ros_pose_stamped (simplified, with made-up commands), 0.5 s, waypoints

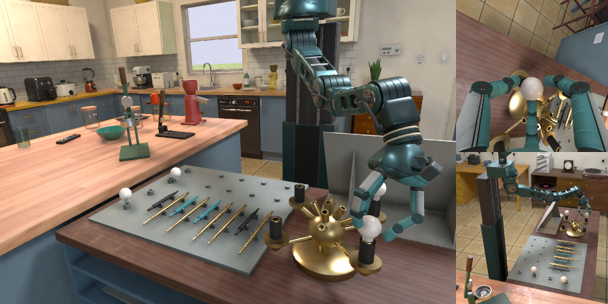R 672 315 171, 40 -30 -87, -16 -95 25, 47, tips 0 -32 153, 27 16 152, -27 15 152. Base. Camera 1201 335 481, -82 -48 -31, -49 87 -6
pose: {position: {x: 0.6717, y: 0.3154, z: 0.1713}, orientation: {x: 0.964, y: -0.052, z: 0.217, w: 0.141}}
gripper: {position: 0.0465}
thumb: {thumb_x: 0.0000, thumb_y: -0.0323, thumb_z: 0.1525}
index: {index_x: 0.0273, index_y: 0.0158, index_z: 0.1521}
middle: {middle_x: -0.0268, middle_y: 0.0154, middle_z: 0.1523}
base: {forward: 0.0000, left: 0.0000, turn_left: 0.000}

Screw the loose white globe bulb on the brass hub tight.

pose: {position: {x: 0.6712, y: 0.3135, z: 0.1707}, orientation: {x: 0.903, y: 0.342, z: 0.255, w: 0.043}}
gripper: {position: 0.0530}
thumb: {thumb_x: 0.0000, thumb_y: -0.0355, thumb_z: 0.1518}
index: {index_x: 0.0299, index_y: 0.0173, index_z: 0.1521}
middle: {middle_x: -0.0302, middle_y: 0.0170, middle_z: 0.1523}
base: {forward: 0.0001, left: 0.0000, turn_left: 0.000}
